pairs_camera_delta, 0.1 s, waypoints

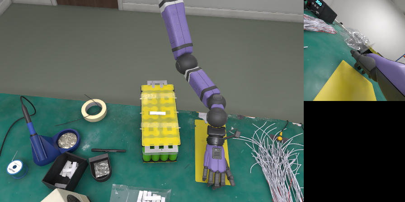R 240 297 899, -5 84 54, -9 53 -84, 0, tips 65 96 80, 24 85 110, 5 91 116, -14 83 111, -32 74 96. Base. Camera 883, 1 -61 -79

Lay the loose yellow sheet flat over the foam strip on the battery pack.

position x=+2 y=-11 z=+11 rotation rx=+0.2 ry=-0.1 rz=-0.2 thumb thumb_x=+0 thumb_y=+1 thumb_z=-1 index index_x=+0 index_y=+0 index_z=+0 middle middle_x=+0 middle_y=-2 middle_z=-1 ring ring_x=+0 ring_y=+1 ring_z=+0 little little_x=+0 little_y=+1 little_z=+0 | base forward=+0 left=-1 turn_left=+0.0
